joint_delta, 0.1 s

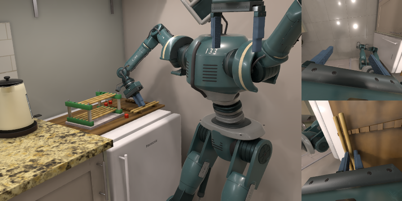R joints 51 119 -101 97 -49 75 -63, 76 -524 40, -19 55 -81, 27 -77 -59, 15. L joints -8 139 20 77 137 -105 6, 389 412 454, 0 0 -100, 0 -100 0, 110. Torso joints 412. Base. Camera 960 920 535, -53 -81 -27, -83 56 -4

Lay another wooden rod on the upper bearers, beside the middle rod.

R500502486501500489489500 B500500500
